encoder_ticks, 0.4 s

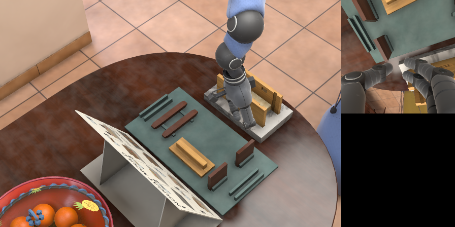R joints 113 2 -129 85 -47 35 -87, 787 128 144, -16 11 -98, -12 -99 -9, 21, tips 0 -22 177, 15 21 178, -15 21 178. Torso joints 662. Camera 1318 983 1469, -21 -58 -79, -92 39 -5
3330,2073,579,3015,1509,2445,1056,21,0,-22,177,15,21,178,-15,21,178,662

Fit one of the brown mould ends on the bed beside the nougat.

3325,2011,574,2982,1478,2398,893,20,0,-22,177,15,21,178,-15,21,179,663
